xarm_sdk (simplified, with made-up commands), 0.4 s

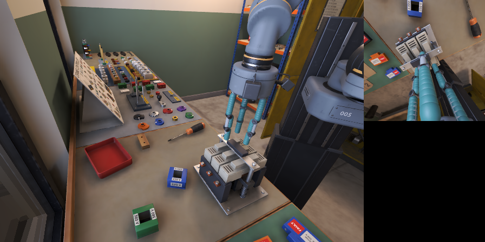R 287 -286 1039, 0 0 -100, -42 -91 1, 47. Base. Camera 739 -276 1345, -78 -32 -54, -41 91 4
arm.set_servo_cartesian([287.1, -285.9, 1038.5, 179.7, 0.0, -24.5])
arm.set_gripper_position(314)
base.move(0.0, 0.0, 0.0)

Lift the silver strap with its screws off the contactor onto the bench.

arm.set_servo_cartesian([287.3, -285.8, 1038.5, 179.7, 0.0, -24.6])
base.move(-2.1, -1.7, 0.6)
